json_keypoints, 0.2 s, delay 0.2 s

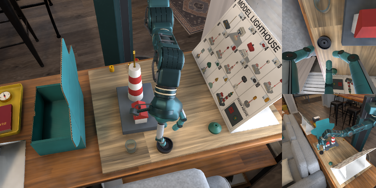R 311 -632 93, 17 -1 -99, 10 99 1, 46, tips 0 -54 152, 17 10 153, -17 10 153. Base. Camera 343 -1026 792, -18 57 -80, 96 29 -1
{"arm": {"points": [290.6, -631.0, 211.0, 308.0, -665.3, 92.6, 314.5, -599.7, 92.9], "thumb": [0.0, -53.8, 152.3], "index": [17.4, 10.0, 152.8], "middle": [-17.3, 10.0, 152.9]}, "base": [0.0, 0.0, 0.000]}

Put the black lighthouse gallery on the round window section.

{"arm": {"points": [290.7, -631.6, 192.8, 308.0, -665.8, 74.4, 314.6, -599.8, 74.8], "thumb": [0.0, -54.6, 152.6], "index": [17.9, 9.9, 153.1], "middle": [-17.2, 10.3, 152.9]}, "base": [-0.1, 0.0, 0.000]}
